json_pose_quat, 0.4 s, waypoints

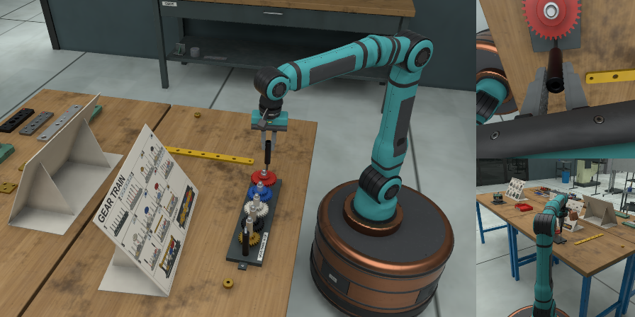R 523 337 1017, 0 0 -100, 100 5 0, 18. Base. Camera 450 1477 1818, 12 -79 -60, -99 -15 0
{"arm": {"position": [0.523, 0.337, 1.017], "rotation": [0.001, 0.690, 0.724, 0.000], "gripper": 0.018}, "base": [0.000, 0.000, 0.000]}

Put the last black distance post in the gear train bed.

{"arm": {"position": [0.523, 0.337, 0.957], "gripper": 0.008}}
